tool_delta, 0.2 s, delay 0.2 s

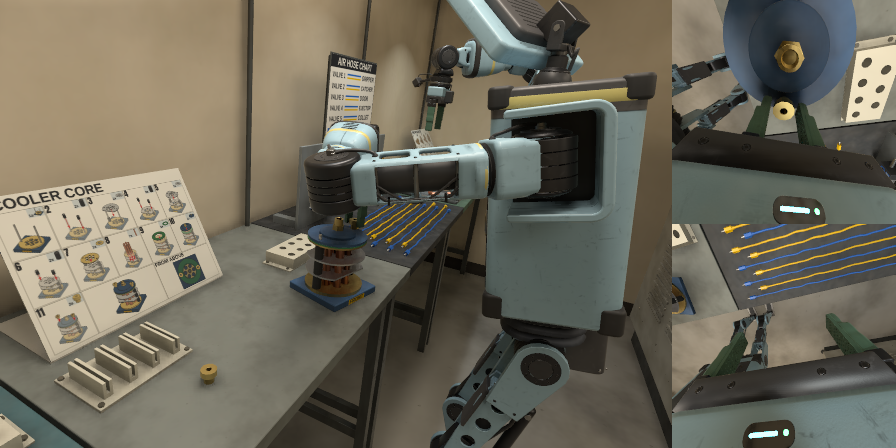R 329 88 1330, 0 100 0, 46 0 89, 110. L 75 313 960, 1 100 0, -64 1 77, 35. Base. Camera 493, 3 32 95, 100 -9 0

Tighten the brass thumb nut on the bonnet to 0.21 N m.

R500500500 L500500500500500467500 B500500500
